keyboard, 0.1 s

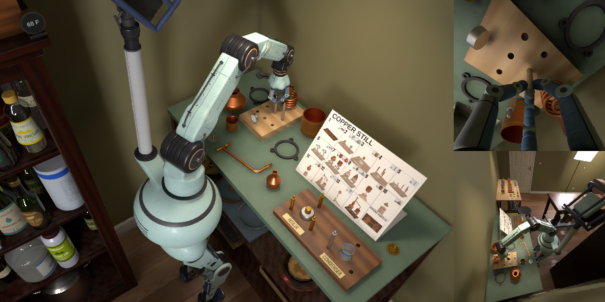R 228 1177 1339, 0 100 0, 71 0 71, 8, tips 0 -12 146, 12 7 146, -9 5 146. Base. Camera 2157, 0 75 66, 100 0 0

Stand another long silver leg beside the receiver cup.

> r12 x8
